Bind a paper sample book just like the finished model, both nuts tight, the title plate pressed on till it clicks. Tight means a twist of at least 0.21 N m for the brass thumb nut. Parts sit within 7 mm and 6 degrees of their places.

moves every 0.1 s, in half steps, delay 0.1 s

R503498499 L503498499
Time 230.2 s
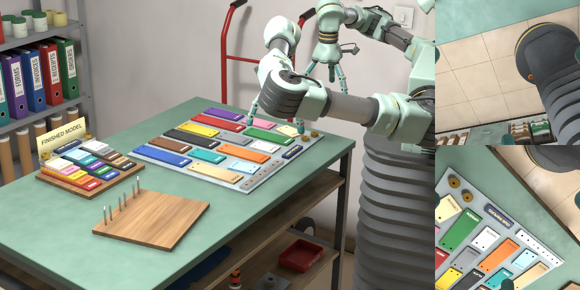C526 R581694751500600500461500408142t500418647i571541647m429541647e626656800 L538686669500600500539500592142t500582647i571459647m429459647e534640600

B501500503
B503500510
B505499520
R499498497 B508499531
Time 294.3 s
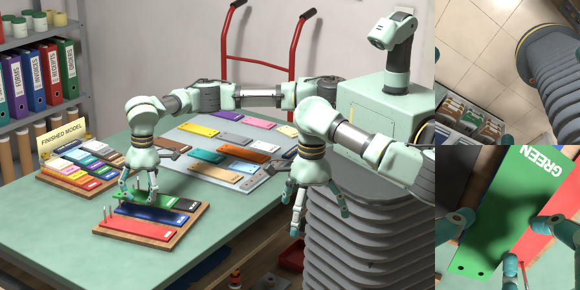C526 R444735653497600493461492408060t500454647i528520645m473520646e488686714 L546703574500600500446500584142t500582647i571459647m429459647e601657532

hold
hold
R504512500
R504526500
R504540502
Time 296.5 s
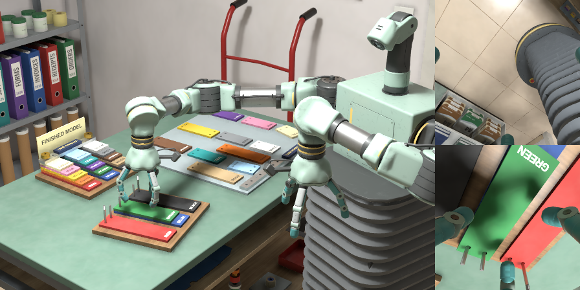C526 R445731654496600493461492408079t500452647i541524647m459524647e488683716 L546703574500600500446500584142t500582647i571459647m429459647e601657532

R580468610500506500500
R592484626501508498500t500499500m499501500
R598496633501508498500
R598498633503508497500t500499500i501501500
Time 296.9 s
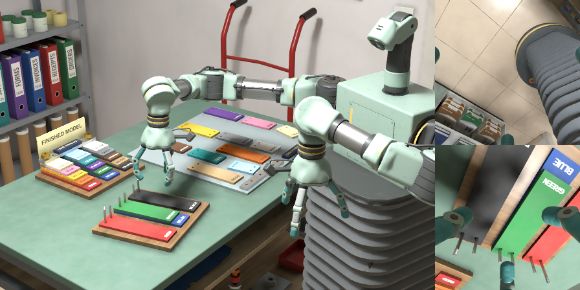C526 R458726672496600493457492410081t500452647i542524647m458524647e495683740 L547703575500600500446500584142t500582647i571459647m429459647e601657532

R597498630503508499500
R597498630502508496500t500499500i501501500m499500500
R599498631501508498500
R598498633502508496500t500499500i501500500m499501500
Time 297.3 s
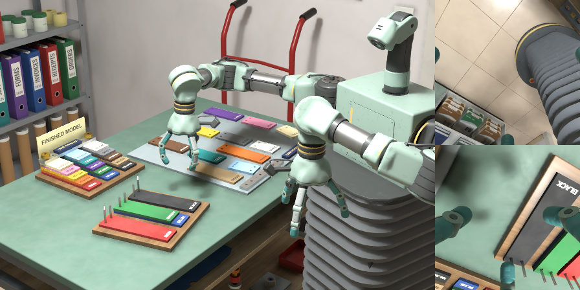C526 R475726695496600494453492412082t500451647i542525647m458525647e510683763 L546703574500600500446500584142t500582647i571459647m429459647e601657532

R599498631501508498500
R597498630502508496500t500499500i501500500m499501500
R597498630501508498500
R597496630501508498500t500499500i501501500m499500500e653478580
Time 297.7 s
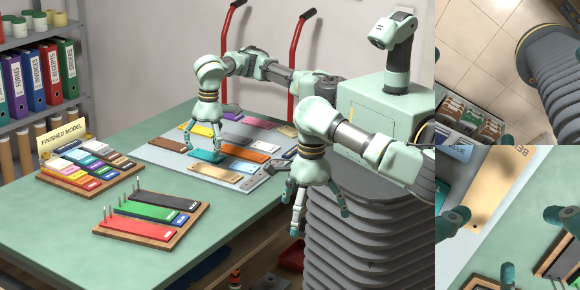C526 R491726718496600494449493415084t500450647i543525647m457525647e533679783 L546703575500600500446500584142t500582647i571459647m429459647e601657532

R597496630501508498500i501501500e666482570
R595500625501508498500e665486552
R580522608e646492536
R563544583503506499500e614502522
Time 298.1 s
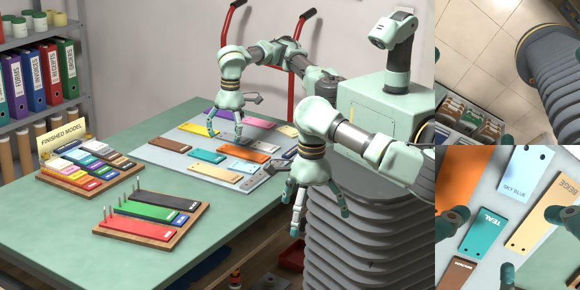C526 R508726741496600495444494417085t500449647i544525647m456525647e563676794 L547703575500600500446500584142t500582647i571459647m429459647e601657532

R536564548
R517566520
R505548504
hold
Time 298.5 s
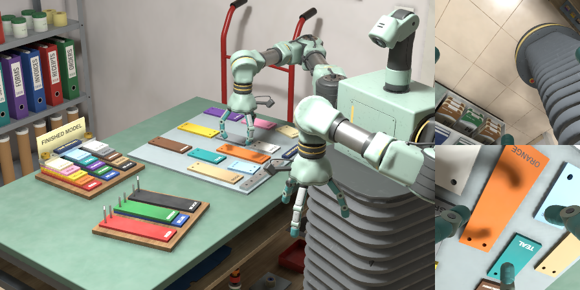C526 R514737749497600495443495418086t500449647i544526647m456525647e572678795 L546703575500600500446500584142t500582647i571459647m429459647e600657532

hold
hold
R504518500
R504540500
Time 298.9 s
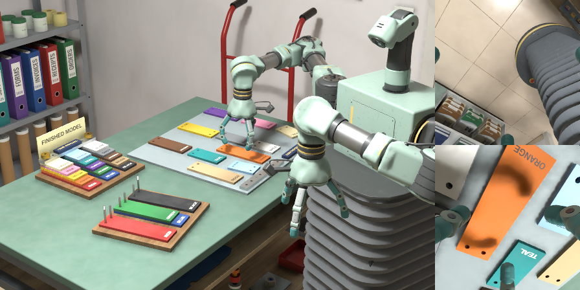C526 R514739749497600496443495418086t500449647i544526647m456525647e572678795 L546703575500600500446500584142t500582647i571459647m429459647e600657532

R503554499
R500548500
R500532500
R503516499
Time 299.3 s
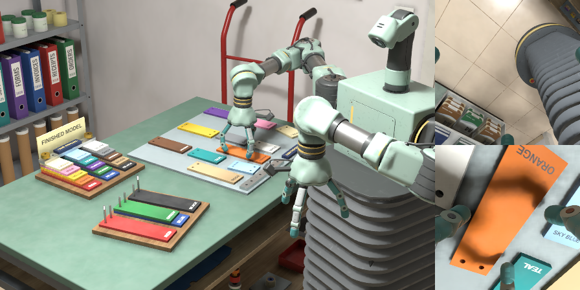C526 R514748750497600496443495418086t500449647i544526647m456525647e571680795 L546703575500600500446500584142t500582647i571459647m429459647e600657532

hold
hold
hold
Rt500509500i493496500m507496500
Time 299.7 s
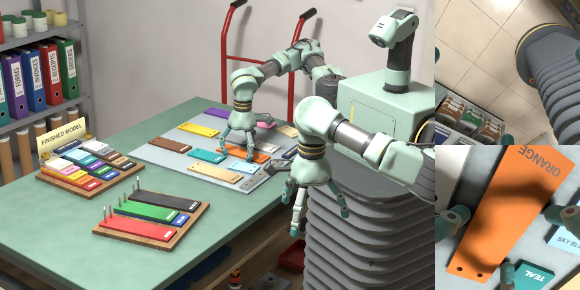C526 R514749749497600496443495418086t500449646i544526647m456525647e571680795 L546703574500600500446500584142t500582647i571459647m429459647e600657532

Rt500512500i490494500m510494500
Rt500512500i490494500m510494500
Rt500501500i499499500m501499500
Rt500504499i497497499m504497499
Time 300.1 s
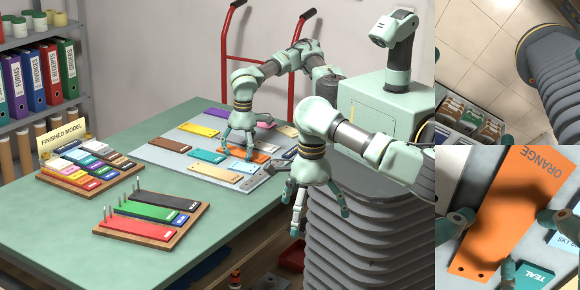C526 R514749749497600496443495418071t500454647i536522647m464522647e571680795 L546703575500600500446500584142t500582647i571459647m429459647e600657532

Rt500507499i493495498m507495498
R502500501t500508499
Rt500511498i492494498m509494498
Rt500511498m507494498
Ri494494499
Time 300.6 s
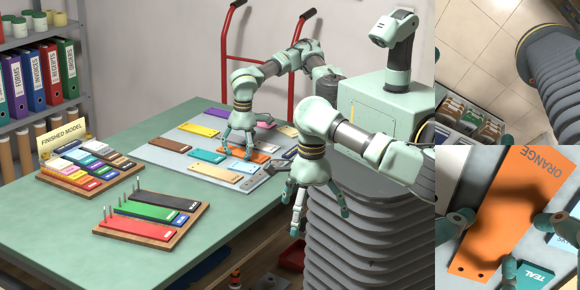C526 R514749750497600496443495418063t500455646i531521645m470521645e571681795 L547703574500600500446500584142t500582647i571459647m429459647e600657532

hold
hold
R503494499t500510499i497495500m503495500
R503486499t500509499m502495500
R503462499i498496500m501496500e500496500 Le502500501
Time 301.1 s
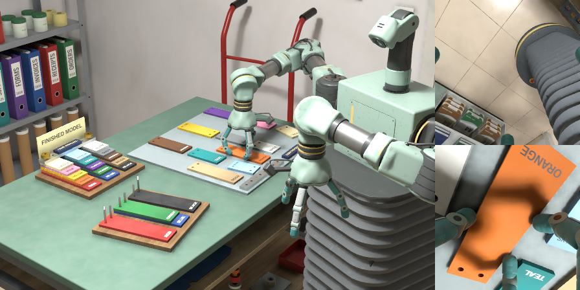C526 R514748749497600496443495418062t500456647i530521646m470521646e572680795 L546703575500600500446500584142t500582647i571459647m429459647e600657532

R503436499t500508499i499496499e502492501
R503416499t500507499
R500408496500498500500i500496499
R486414477
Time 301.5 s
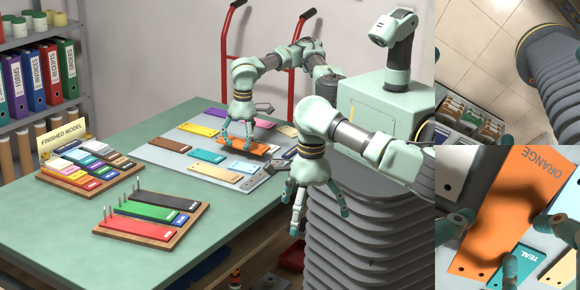C526 R514736749497600496443495418062t500456647i530521646m470521646e572678795 L546703575500600500446500584142t500582647i571459647m429459647e601656532

R467422449500496500500i500496500m500496500
R442446410500496500500
R425472384497494501500e341512459
R415492368497494501500e322520438
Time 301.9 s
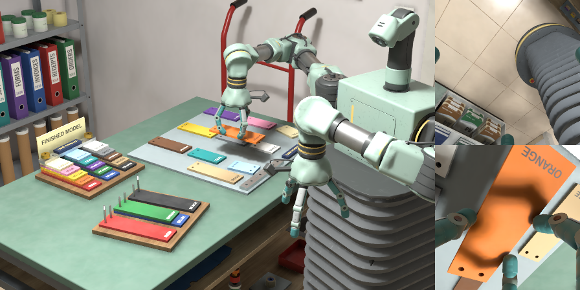C526 R506726737497600496445495417062t500456647i530521646m470521646e554676791 L546703575500600500446500584142t500582647i571459647m429459647e601656532

R412498365497492501500e326528424
R412496363499492502500
R412496363499492502500
R412496363499494502500
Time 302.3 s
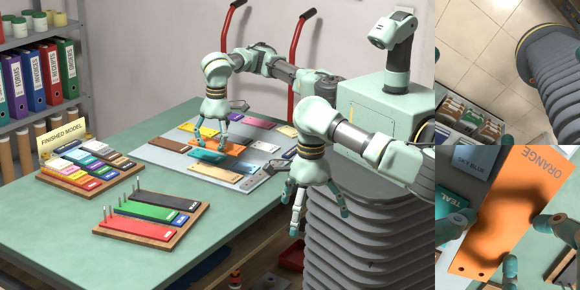C526 R489726713497600495449494414062t500456647i530521646m470521646e524681777 L546703575501600500446500584142t500582647i571459647m429459647e601657532

R412496363497494501500
R412496363497494503500
R412496365498492504500e401506369
R413496366498492504500
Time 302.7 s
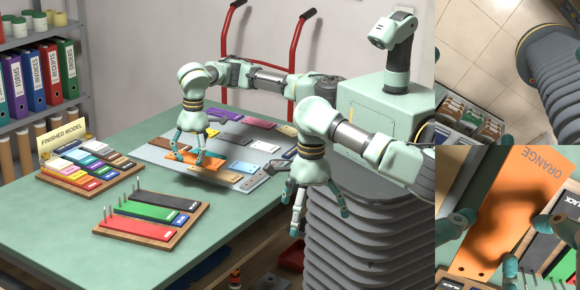C526 R473726689497600493452493412062t500456647i530521646m470521646e504684755 L546703574500600500446500584142t500582647i571459647m429459647e601657532

R412496365498492504500
R413496366
R412496365499494502500
R412496365499494502500
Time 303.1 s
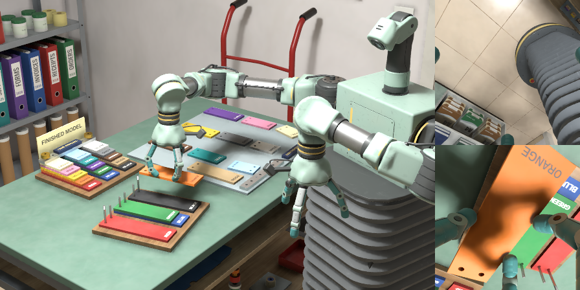C526 R457726666497600493456492411062t500456647i530521646m470521646e492683730 L546703574500600500446500584142t500582647i571459647m429459647e601657532

R411496367498492504500
R418496374497492503500
R425496386
R443506413498496504500
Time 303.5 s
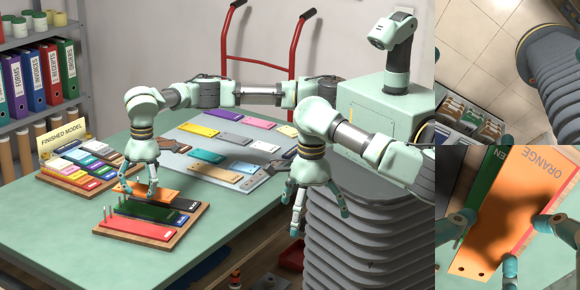C526 R442726643498600492460491409062t500456647i530521646m470521646e488680702 L546703574500600500446500584142t500582647i571459647m429459647e601657532

R463520448
R483524480
R494516498
hold
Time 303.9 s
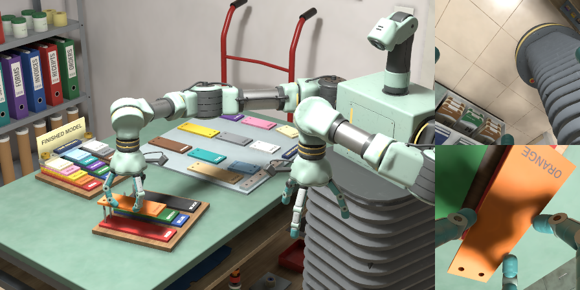C526 R437730636497600492460491409062t500456647i530521646m470521646e489680691 L547703574500600500446500584142t500582647i571459647m429459647e601657532

hold
hold
R502498501500498500500
R502500501
R504504502498498499500
